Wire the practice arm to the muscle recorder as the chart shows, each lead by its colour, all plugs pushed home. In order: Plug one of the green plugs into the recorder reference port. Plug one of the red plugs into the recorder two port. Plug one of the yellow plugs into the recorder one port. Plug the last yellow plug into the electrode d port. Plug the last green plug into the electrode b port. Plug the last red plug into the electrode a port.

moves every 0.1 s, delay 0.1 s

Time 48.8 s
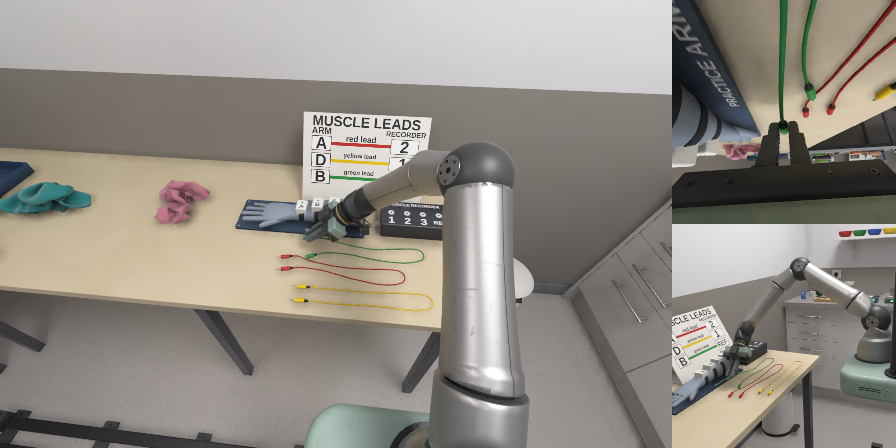C547 R477666393426567500500500400011e547565334 E506547

R500500500
R501499500501500500500
R504495497504500500500
R508491493508500500500
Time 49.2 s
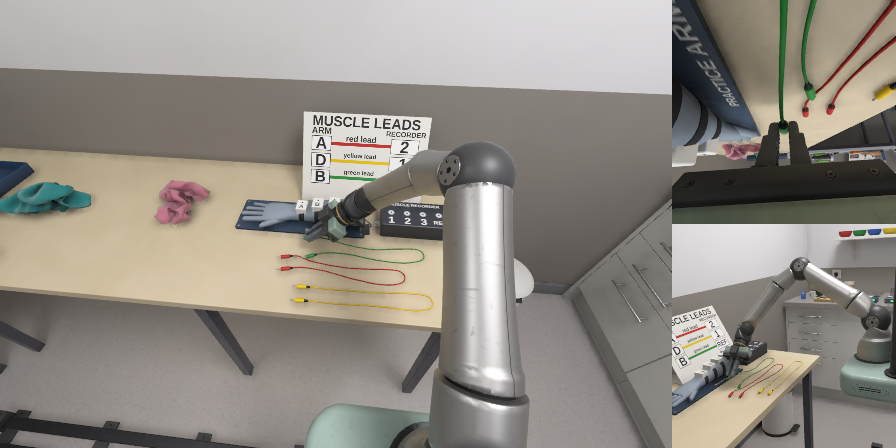C547 R477666393425567500500501400011e548564334 E506547

R514487491513499500500
R519485492516498500500
R524485495516498499500
R526486497516498498500
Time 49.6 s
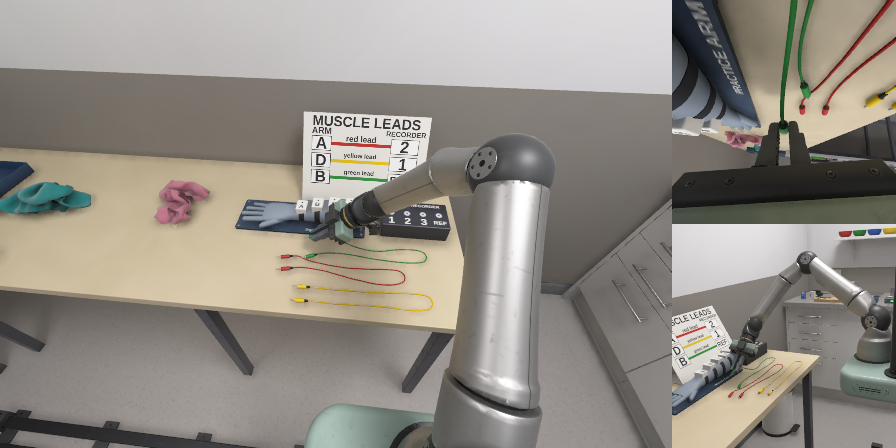C547 R483661390426566512502519402011e556558327 E506547

R527488499517498497500
R528488500517499496500
R528489501516499495500
R528489502516499494500
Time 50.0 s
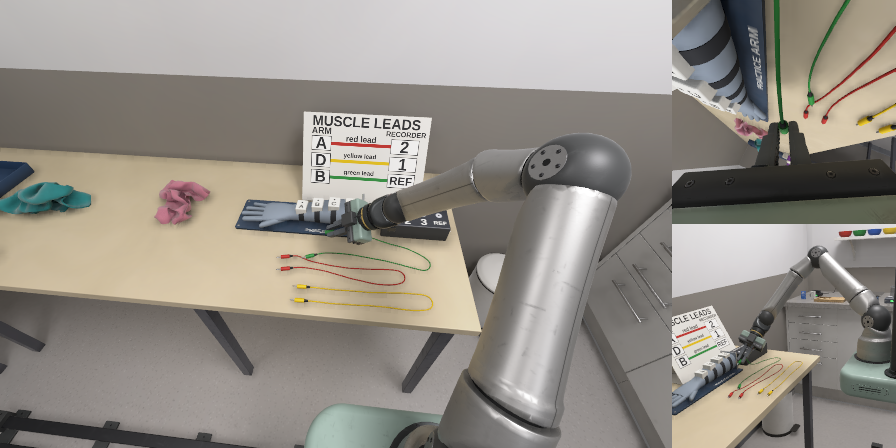C547 R495655389429565527506544410011e569553318 E506547

R528490503516499493500
R528490503515498492500
R527490503515498491500
R527491503514499490500
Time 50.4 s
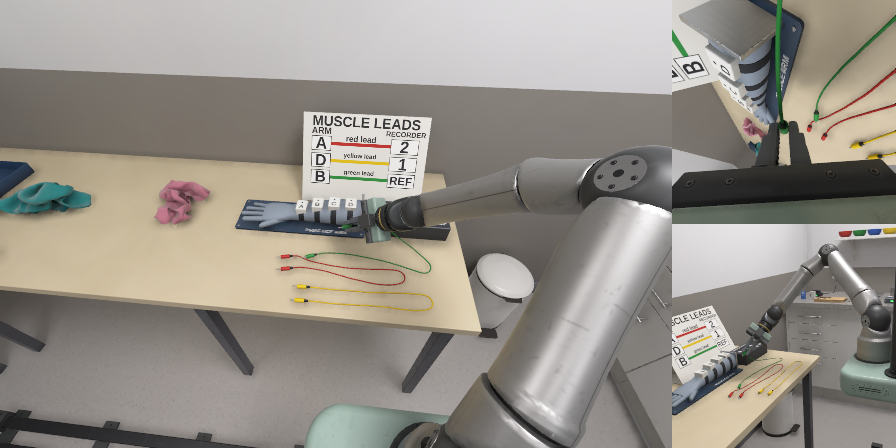C547 R507651390435564541514563424011e581552309 E506547

R528491503513499490500
R528491504513499489500
R528492505513499488500
R527492504512499487500
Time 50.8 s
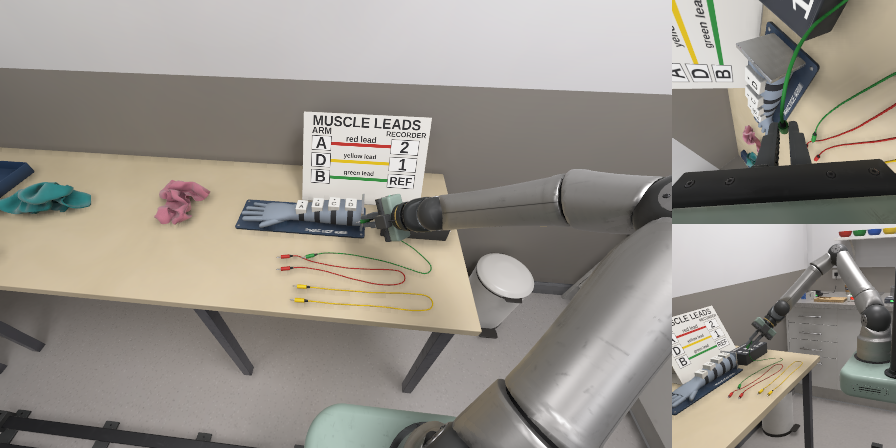C547 R520646391445564554527574439011e592553300 E506547

R527492504510499486500
R526493505509499486500
R526494505509499485500
R527494505508499485500
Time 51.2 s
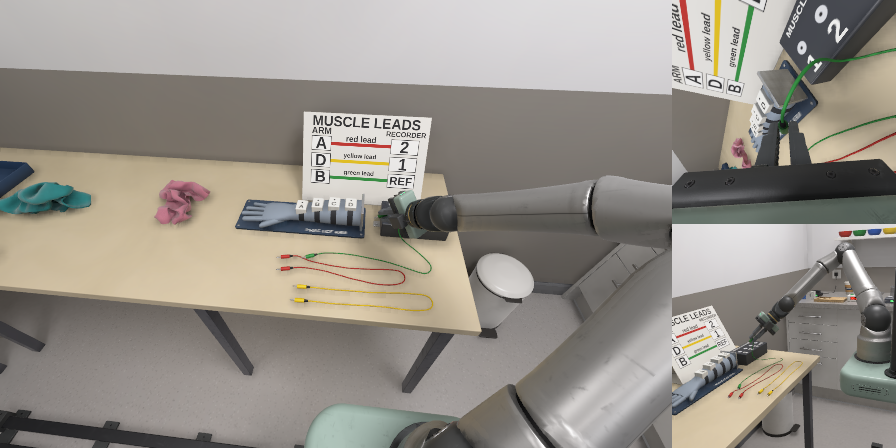C547 R532643393458565563544576452011e595552294 E506547

R527493506507499484500
R526494507506498484500
R526496507505498484500
R526497507504499483500
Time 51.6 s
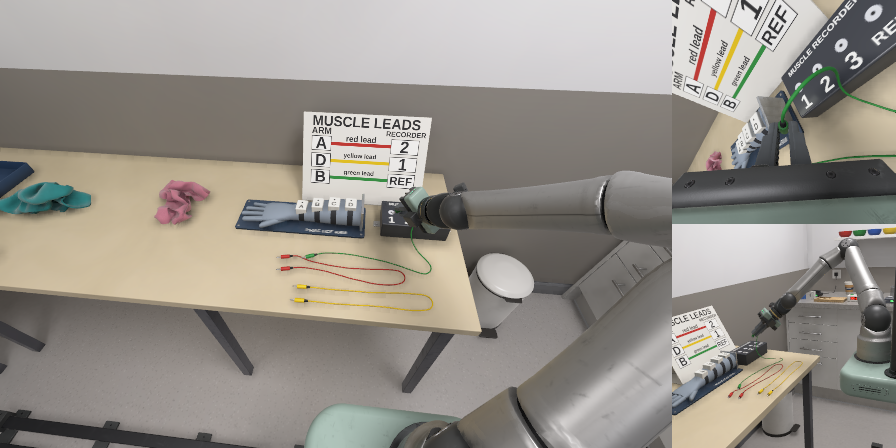C547 R544640395472566570563567461011e592546290 E506547

R525498507503499483500
R525498507502498483500
R526499508500498483500
R525501509499498483500
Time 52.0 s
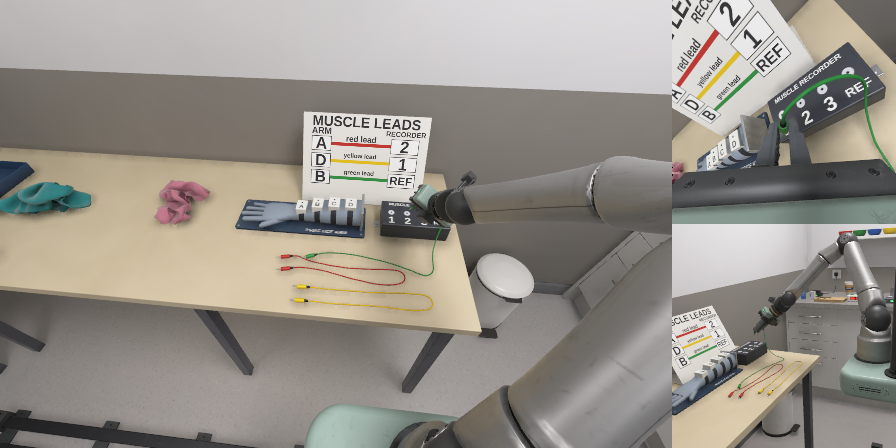C547 R556639398488568572579551466011e583540290 E506547

R524503510499498483500
R526504511498498483500
R526507512496498483500
R525510514495497483500
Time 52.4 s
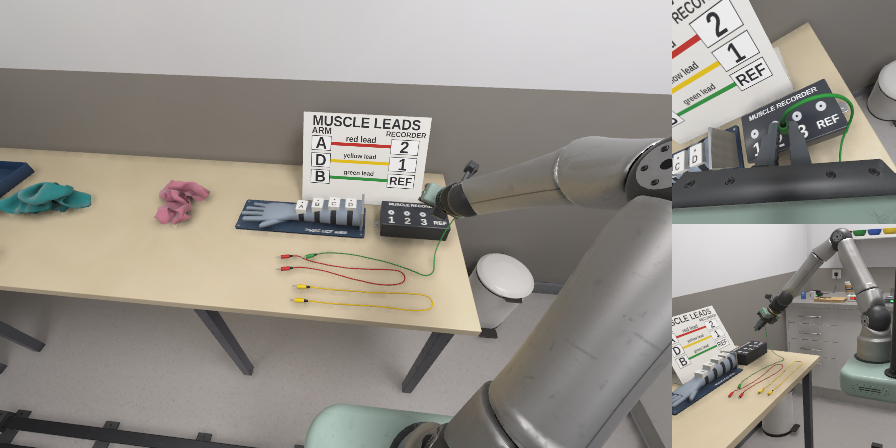C547 R567640403503571570591528469011e570537296 E506547

R523516516495497484500
R521521516495498487500
R515524514496499492500
R510522511
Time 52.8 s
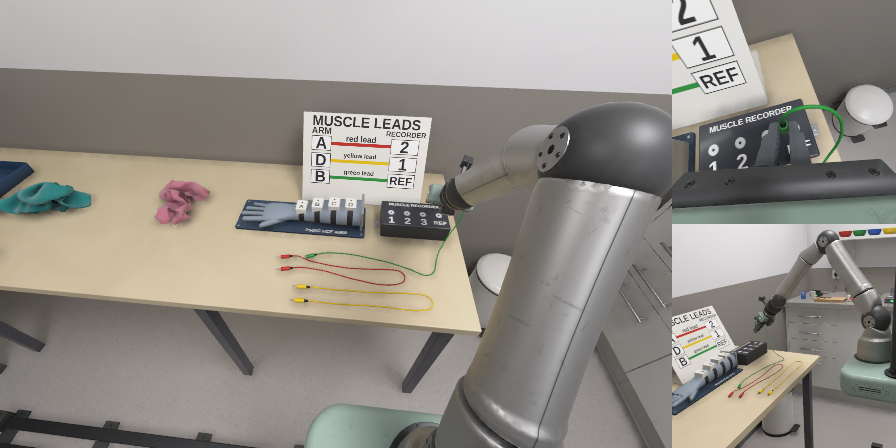C547 R578647409517574565596503472011e557540308 E506547

R505514506
hold
hold
hold
